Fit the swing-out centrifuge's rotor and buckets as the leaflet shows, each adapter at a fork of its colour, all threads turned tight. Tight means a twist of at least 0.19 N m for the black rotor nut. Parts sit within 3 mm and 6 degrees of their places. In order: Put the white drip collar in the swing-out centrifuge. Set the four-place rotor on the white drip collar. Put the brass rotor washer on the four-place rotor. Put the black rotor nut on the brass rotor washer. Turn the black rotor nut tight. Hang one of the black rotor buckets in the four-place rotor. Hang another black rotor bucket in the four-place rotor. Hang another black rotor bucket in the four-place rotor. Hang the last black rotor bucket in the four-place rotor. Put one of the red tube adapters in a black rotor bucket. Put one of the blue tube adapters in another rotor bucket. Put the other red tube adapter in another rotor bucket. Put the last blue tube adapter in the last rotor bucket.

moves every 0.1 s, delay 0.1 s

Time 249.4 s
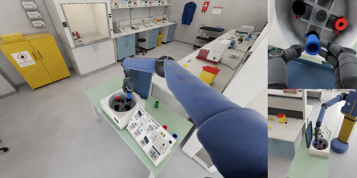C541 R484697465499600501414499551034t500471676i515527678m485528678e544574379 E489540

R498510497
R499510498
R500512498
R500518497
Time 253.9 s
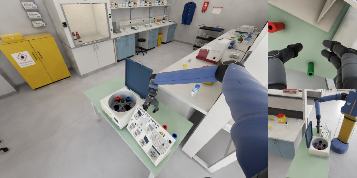C541 R541710411500600501414500551053t500462677i515537679m485537678e622573364 E489540

R538513462e538505475
R538512463e538505473
R538512464e535505473
R536512465e533503473
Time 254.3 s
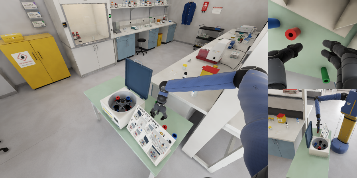C541 R558716396500600500415500552053t500462677i515537679m485537678e639575353 E489540

R532511469e530503474
R524509476500501500500e522503480
R517507483
R508503491
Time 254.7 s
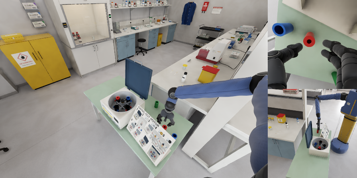C541 R571721384500600500415500553053t500462677i515537679m485537678e651576343 E489540

R501500496
hold
hold
R500507500
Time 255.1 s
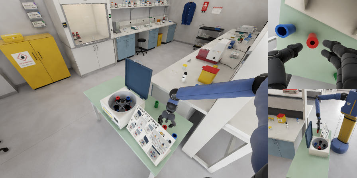C541 R572722383500600500415500553053t500462677i515537679m485537678e653576341 E489540

R501515500
R500519500
R499519500
R499517499
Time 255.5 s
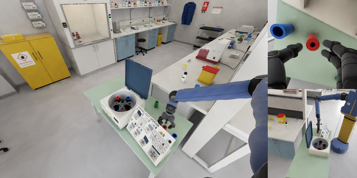C541 R572729383500600500415500553053t500462677i515537679m485537678e651580342 E489540

R500513499
R500507498
R499501499
hold
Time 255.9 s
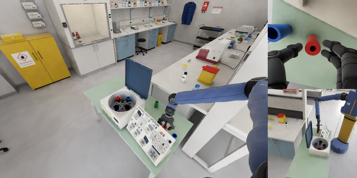C541 R573734383500600500415500553053t500462677i515537679m485537678e650583342 E489540

hold
Rt500504500i500495500m500496500
Rt500505500i500494500m500495500
Rt500505500i500494500m500495500
Rt500505500i500494500m500495500
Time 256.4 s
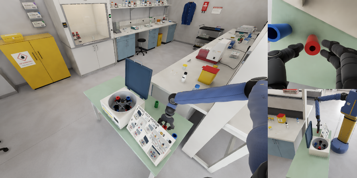C541 R572734383500600500415500553045t500465677i515533679m485533678e650583342 E489540

Rt500505500i500494500m500495500
Rt500505500i500494500m500495500
Rt500502500i500494500m500495500
Rt500503499i500497499m500498499
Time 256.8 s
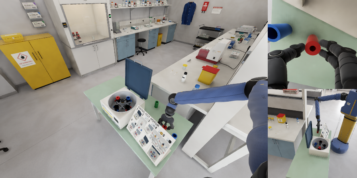C541 R572734383500600500415500553036t500469677i515527679m485528678e650583342 E489540

Rt500509497i500494497m500495498
Rt500515495i500490496m500491497
Rt500516495i500489496m500489497
R500494499i500489497e500495501
R500490499
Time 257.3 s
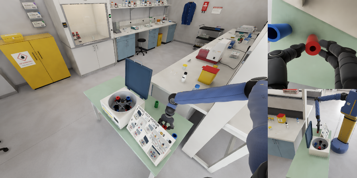C541 R572734383500600500415500553034t500471676i515526678m485528678e650583342 E489540

R499486499i500488497
R499484498
R499482499
R499484499
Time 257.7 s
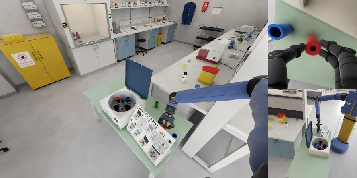C541 R572730383500600500415500553033t500471676i515526678m485528678e651580342 E489540

R499490499
hold
hold
R498491499500499500500
